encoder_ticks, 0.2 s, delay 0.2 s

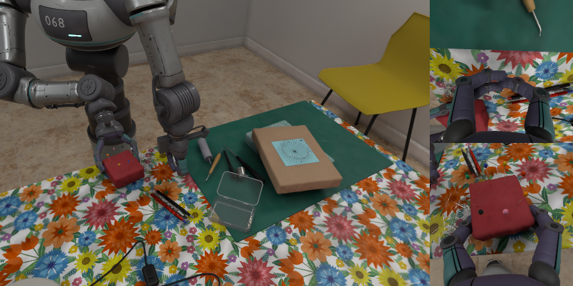R joints 42 -7 97 92 -3 69 -33, 306 176 17, 65 50 -57, 61 -79 1, 60, tips 0 -36 96, 8 36 98, -8 36 97. L joints 126 6 -24 107 -141 26 -19, 305 302 19, 0 0 -100, 81 59 0, 0, tips 0 3 83, 8 0 84, -8 -2 84. Torso joints 231. Camera 732 415 471, -76 -7 -64, -15 99 7
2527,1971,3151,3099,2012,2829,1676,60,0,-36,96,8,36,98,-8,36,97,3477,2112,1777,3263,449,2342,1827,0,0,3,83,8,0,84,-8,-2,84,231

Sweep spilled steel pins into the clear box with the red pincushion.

2527,1971,3151,3098,2012,2828,1677,46,0,-31,96,8,35,98,-8,28,97,3448,2096,1702,3179,489,2445,1955,0,0,2,82,8,0,83,-8,0,83,231
